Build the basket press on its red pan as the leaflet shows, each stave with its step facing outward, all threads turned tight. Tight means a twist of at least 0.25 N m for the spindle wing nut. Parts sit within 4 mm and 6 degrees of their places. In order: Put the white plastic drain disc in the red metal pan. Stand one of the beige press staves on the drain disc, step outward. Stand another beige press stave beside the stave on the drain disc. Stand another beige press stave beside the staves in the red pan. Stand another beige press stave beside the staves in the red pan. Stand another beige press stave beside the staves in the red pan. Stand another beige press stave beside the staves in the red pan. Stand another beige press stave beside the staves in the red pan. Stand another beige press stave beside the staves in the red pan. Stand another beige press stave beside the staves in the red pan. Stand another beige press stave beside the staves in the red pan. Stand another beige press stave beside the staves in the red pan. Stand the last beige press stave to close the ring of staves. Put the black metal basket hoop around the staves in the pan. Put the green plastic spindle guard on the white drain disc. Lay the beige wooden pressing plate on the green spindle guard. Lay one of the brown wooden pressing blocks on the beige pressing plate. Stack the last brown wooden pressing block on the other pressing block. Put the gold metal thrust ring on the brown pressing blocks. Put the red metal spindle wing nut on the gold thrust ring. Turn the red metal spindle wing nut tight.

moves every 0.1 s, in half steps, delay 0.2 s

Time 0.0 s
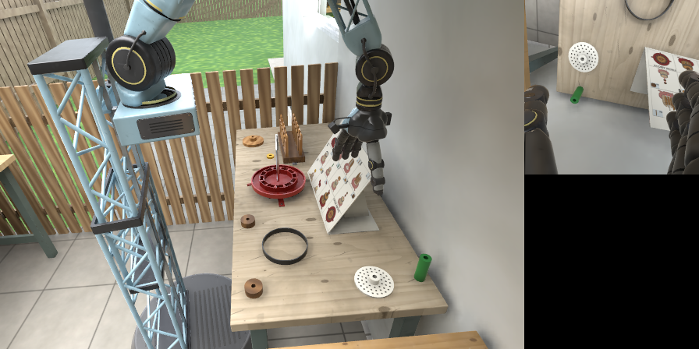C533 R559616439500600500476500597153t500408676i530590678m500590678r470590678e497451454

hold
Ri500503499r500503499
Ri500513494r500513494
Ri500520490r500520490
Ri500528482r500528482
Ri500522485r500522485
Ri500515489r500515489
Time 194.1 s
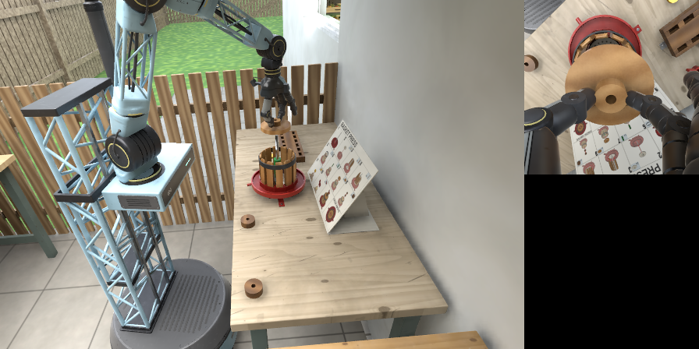C533 R503626548502600504558495581033t500469675i530595676m500526678r470595677e422502481

hold
R498498500
hold
R500502500
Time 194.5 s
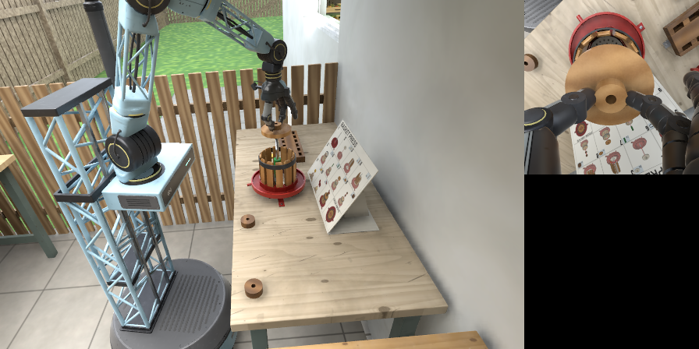C533 R503628547502600504558496581033t500469675i530595676m500526678r470595677e423502481

R500510498
R500520498
R500524498
R500528498
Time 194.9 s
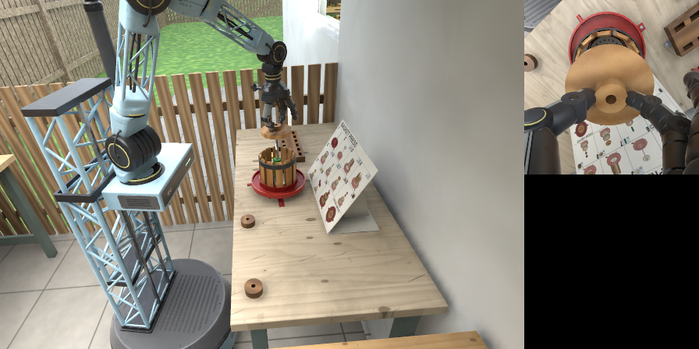C533 R503629547502600504558496581033t500469675i530595676m500526678r470595677e424502481

R498540498
R500556500
R500576500
R498586500
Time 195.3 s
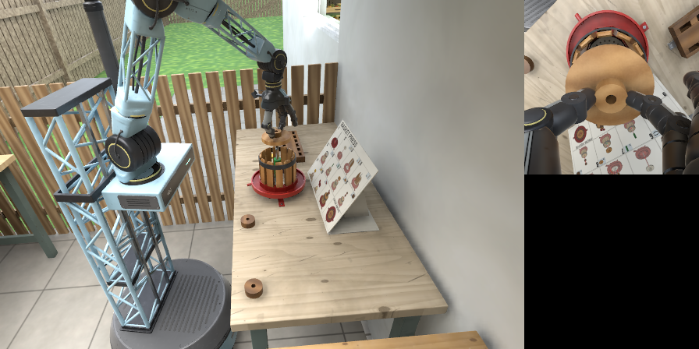C533 R503637547502600504558496581033t500470675i530595676m500526678r470595677e428504480

R498580500
R498564500e544524501
R498544498
R498528500
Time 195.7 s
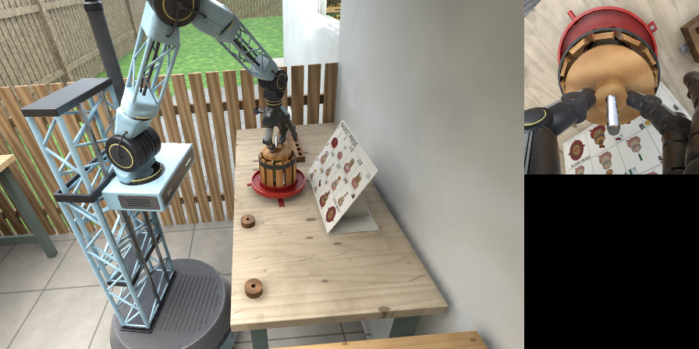C533 R503654547502600504558496581033t500470675i530595676m500526678r470595677e440509481

hold
R498502500
hold
hold
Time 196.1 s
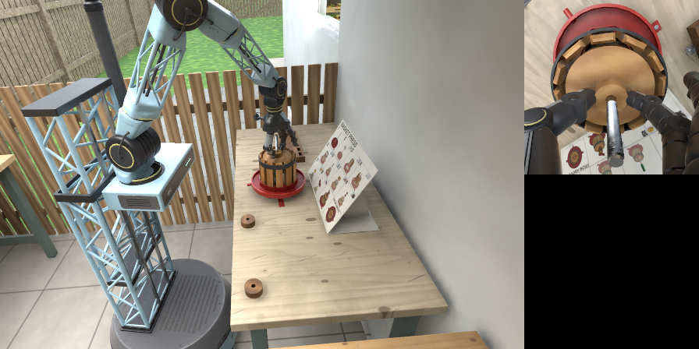C533 R503659547502600504558496581033t500470675i530595676m500526678r470595677e445512481

R498502498t500509498m500485496
R498504498t500502499m500496499
Rt500499500m500501500
hold
R500502500t500498500
R500496500m500500499
R500476500t500495500m500503499
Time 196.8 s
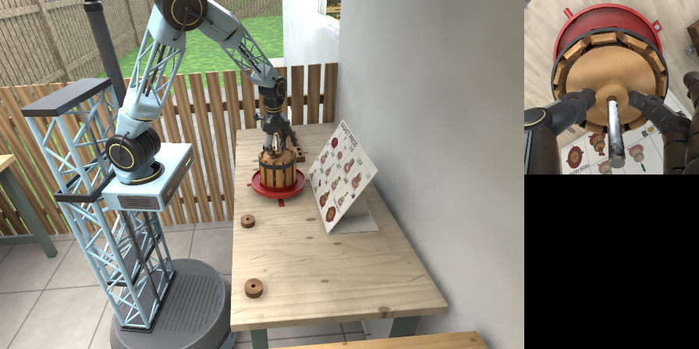C533 R503659547503600503558496581037t500469675i530595676m500529678r470595677e445512481

R500448498t500491501i500512494m500509500r500512493
R500414494t500488501i500517491m500513500r500517491
R498390486t500487501i500521487m500513501r500517490
R495384472t500487500i500518487m500512500r500516489
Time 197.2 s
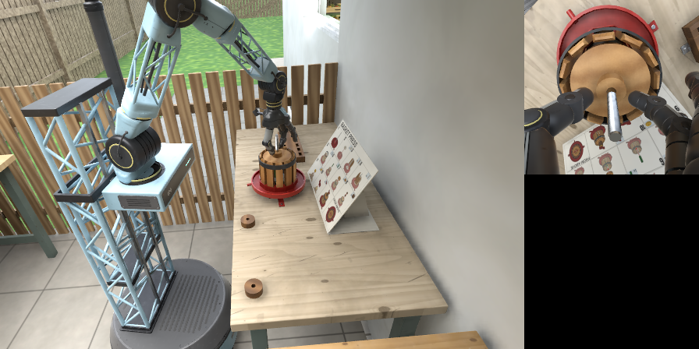C533 R503652547503600504558495581047t500463675i530600674m500534678r470599674e441510481

R493392454t500487500m500511500r500514490
R492420434t500491500i500509493m500508500r500511491
R488452418t500495500r500507494
R485480404
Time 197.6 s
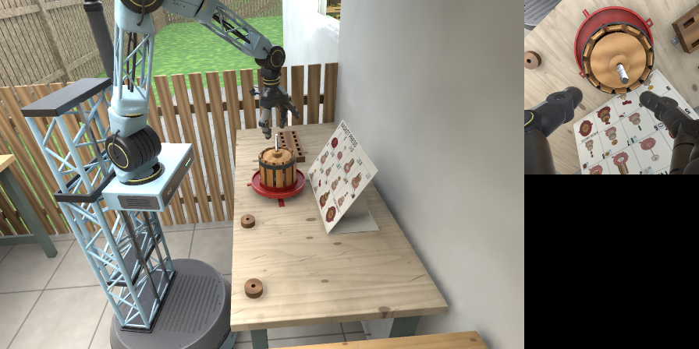C533 R502629540504600504558495581076t500449676i530620660m500548678r470620661e421501480

R483506392e446488504
R478532385e466494495
R480548383
R481556385
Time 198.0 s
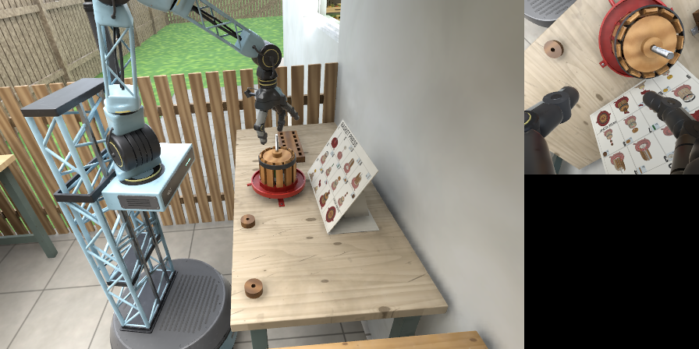C533 R498626519503600504558495581081t500446676i530624657m500551678r470624657e405497482

R481560389
R481560389
R481560389496502500500
R479560389
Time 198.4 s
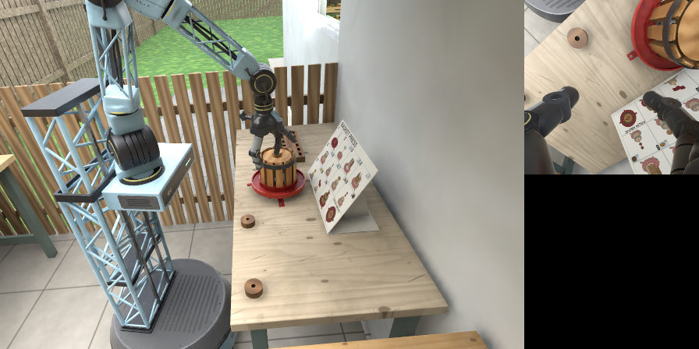C533 R494639494502600505558495581081t500446676i530624657m500551678r470624657e403497477

R481560391e518516435
R481560391
R481560389
R481560389
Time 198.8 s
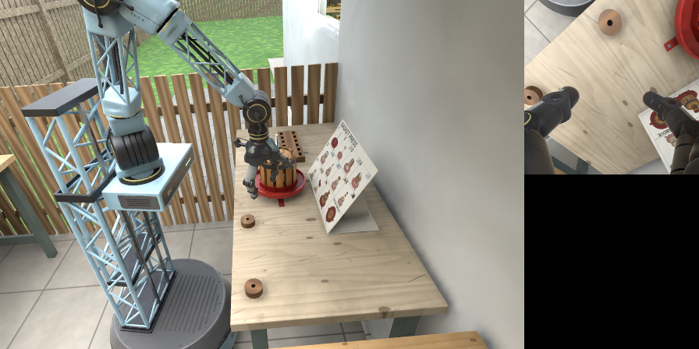C533 R490652470502600504559496581081t500446676i530624657m500551678r470624657e407500465

R481560389
R483560388
R483560390
R483560390
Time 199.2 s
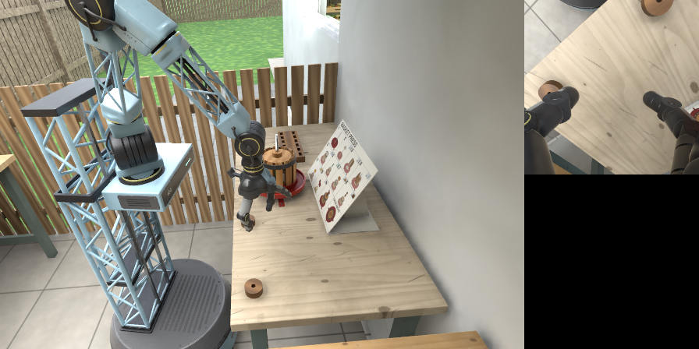C533 R485667443502600504559496581081t500446676i530624657m500551678r470624657e412507445

R481560389
R483556396
R485546414e504536442
R492534434496500500500e503528458
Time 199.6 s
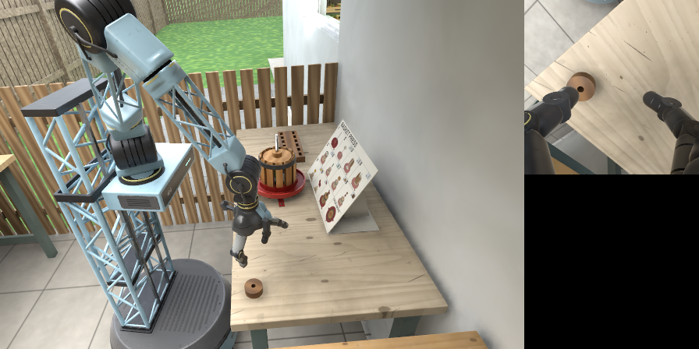C533 R481678422502600504559496581081t500446676i530624657m500551678r470624657e414514432

R495522458
R499512476
hold
R500500498
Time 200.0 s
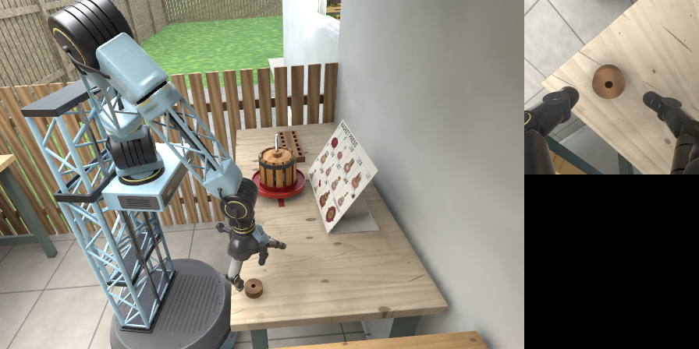C533 R479685410502600503559496581081t500446676i530624657m500551678r470624657e414521422

hold
hold
R502514500t500503500m500497500
R502530502t500505500m500495500
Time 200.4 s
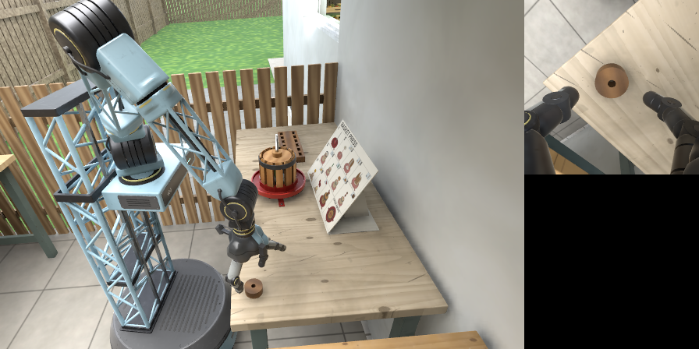C533 R479685409502600503559497581081t500446676i530624657m500551678r470624657e414521421

R502548502
R502558502t500505500m500495500
R502550502t500505500m500495500
R502532502t500505500m500495500
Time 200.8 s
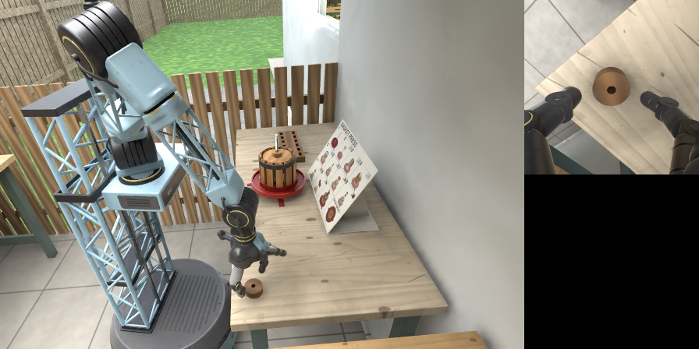C533 R480693409502600503559497581074t500450676i530624657m500547678r470624657e418524419

R500514500t500505500m500495500
Rt500505500m500495500
Rt500505500m500495500
Rt500505500m500495500
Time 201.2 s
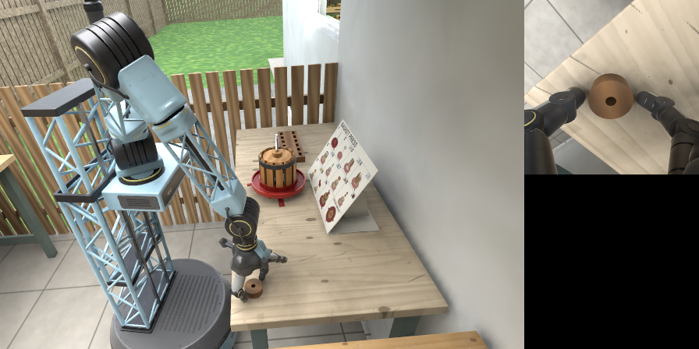C533 R480699409502600503559497581063t500455676i530624657m500541678r470624657e424529416

Rt500505500m500495500
Rt500505500m500495500
Rt500505500m500494500
Rt500505500m500499500
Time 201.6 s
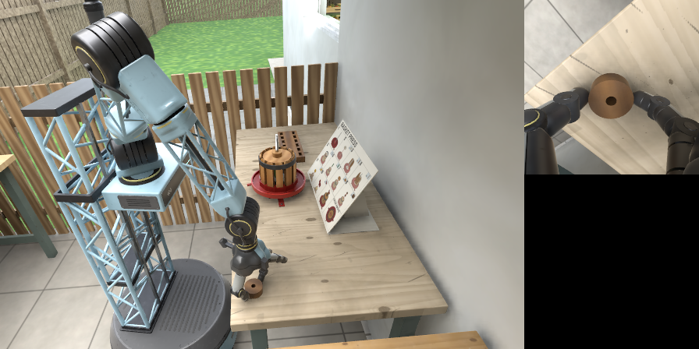C533 R480699409502600502559497581053t500460676i530624657m500536678r470624657e424529417

Rt500505499m500492498r500499501
Rt500510497i500496504m500483495r500495505
Rt500514496i500491507m500475492r500493506
Ri500491507m500477493r500492506
R500496502t500515496i500492506m500477493r500492506
R502478508i500492506r500492506
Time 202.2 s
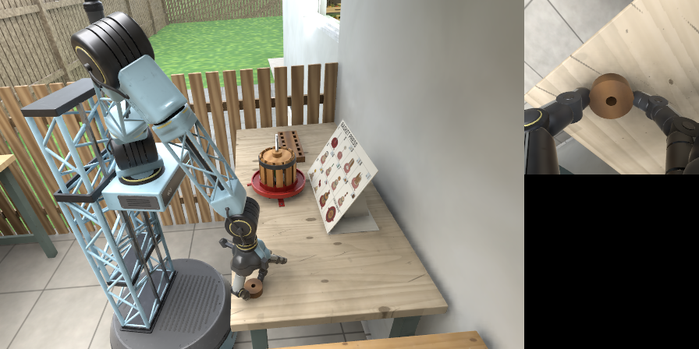C533 R480699409502600502559497581047t500463676i530621660m500533678r470621660e424529417

R505456520i500492505r500492505
R508438550i500492505r500492505
R512428580i500492505r500492505
R517428600i500492505r500492505
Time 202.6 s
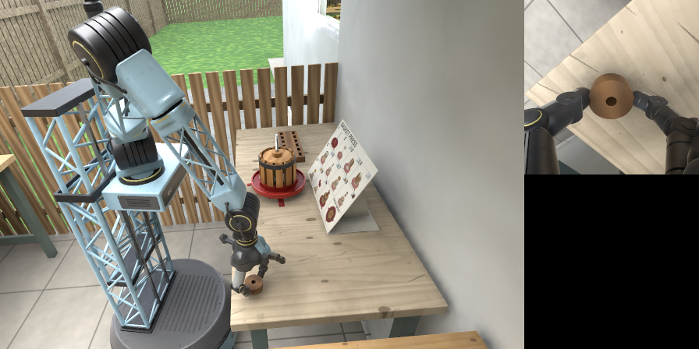C533 R481693412502600502559497581047t500464676i530609669m500533678r470609669e421523422

R519432605i500492504r500492505
R517436608
R519436609
R517438612i500496502r500498501e482466565
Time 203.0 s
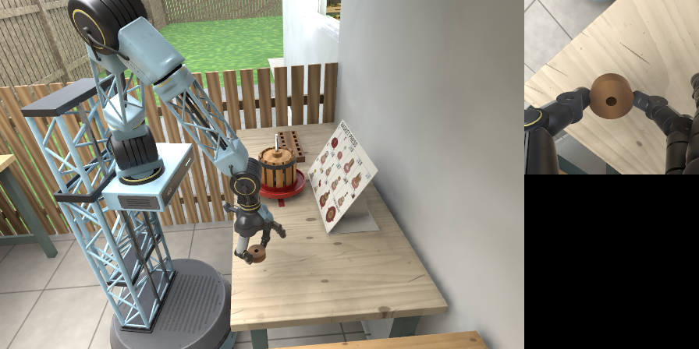C533 R484679431502600502559497581047t500464676i530601674m500533678r470601673e419514435

R519440609
R519440609
R519440611
R519440611
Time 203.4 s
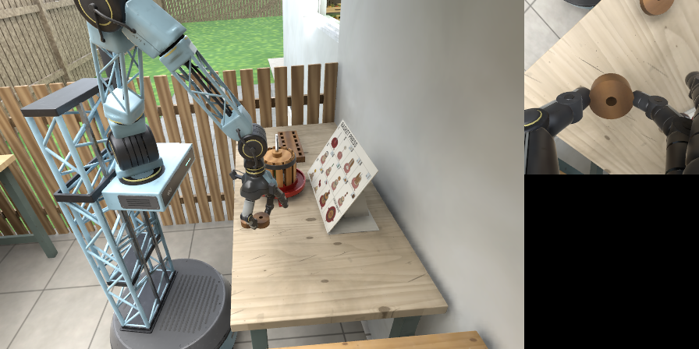C533 R487666454502600501559498581047t500464676i530596676m500533678r470598675e415506451

R519438611
R521438611
R519440611
R521440609
